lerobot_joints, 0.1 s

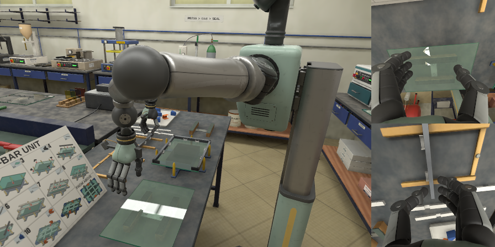R joints 83 10 -102 40 -73 4 111, 692 -158 917, 6 1 -100, 98 17 6, 19, tips 0 -19 144, 23 18 147, 0 18 146, -23 18 147. L joints 116 70 -131 121 -72 -1 -130, 410 377 989, -1 0 -100, 2 -100 0, 89, tips 0 54 145, 23 -53 147, 0 -53 147, -23 -53 147. Torso joints 828. Base. Camera -39 895 1456, 40 -84 -36, -90 -44 3
{"right_j1.pos": 82.8, "right_j2.pos": 10.1, "right_j3.pos": -101.8, "right_j4.pos": 39.9, "right_j5.pos": -72.8, "right_j6.pos": 3.8, "right_j7.pos": 111.4, "right_grip.pos": 15, "right_thumb_x.pos": 0.0, "right_thumb_y.pos": -19.2, "right_thumb_z.pos": 144.4, "right_index_x.pos": 23.0, "right_index_y.pos": 17.9, "right_index_z.pos": 146.8, "right_middle_x.pos": 0.0, "right_middle_y.pos": 17.7, "right_middle_z.pos": 146.5, "right_ring_x.pos": -23.0, "right_ring_y.pos": 18.1, "right_ring_z.pos": 146.8, "left_j1.pos": 116.3, "left_j2.pos": 69.7, "left_j3.pos": -130.5, "left_j4.pos": 121.3, "left_j5.pos": -72.4, "left_j6.pos": -0.6, "left_j7.pos": -130.3, "left_grip.pos": 71, "left_thumb_x.pos": 0.0, "left_thumb_y.pos": 54.0, "left_thumb_z.pos": 145.1, "left_index_x.pos": 23.0, "left_index_y.pos": -52.5, "left_index_z.pos": 146.7, "left_middle_x.pos": 0.0, "left_middle_y.pos": -53.0, "left_middle_z.pos": 146.9, "left_ring_x.pos": -23.0, "left_ring_y.pos": -52.7, "left_ring_z.pos": 146.7, "t1.pos": 828.0, "forward.pos": 0.0, "left.pos": 0.0, "turn_left.pos": 0.0}

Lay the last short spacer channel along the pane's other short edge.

{"right_j1.pos": 82.8, "right_j2.pos": 10.5, "right_j3.pos": -101.7, "right_j4.pos": 40.5, "right_j5.pos": -72.8, "right_j6.pos": 3.6, "right_j7.pos": 111.5, "right_grip.pos": 15, "right_thumb_x.pos": 0.0, "right_thumb_y.pos": -18.9, "right_thumb_z.pos": 144.3, "right_index_x.pos": 23.0, "right_index_y.pos": 18.0, "right_index_z.pos": 146.8, "right_middle_x.pos": 0.0, "right_middle_y.pos": 17.8, "right_middle_z.pos": 146.4, "right_ring_x.pos": -23.0, "right_ring_y.pos": 17.7, "right_ring_z.pos": 146.7, "left_j1.pos": 116.3, "left_j2.pos": 69.5, "left_j3.pos": -130.4, "left_j4.pos": 121.5, "left_j5.pos": -72.5, "left_j6.pos": -0.5, "left_j7.pos": -130.0, "left_grip.pos": 71, "left_thumb_x.pos": 0.0, "left_thumb_y.pos": 54.4, "left_thumb_z.pos": 145.1, "left_index_x.pos": 23.0, "left_index_y.pos": -52.9, "left_index_z.pos": 146.7, "left_middle_x.pos": 0.0, "left_middle_y.pos": -53.4, "left_middle_z.pos": 146.8, "left_ring_x.pos": -23.0, "left_ring_y.pos": -53.1, "left_ring_z.pos": 146.6, "t1.pos": 828.0, "forward.pos": 0.1, "left.pos": -0.2, "turn_left.pos": 0.0}
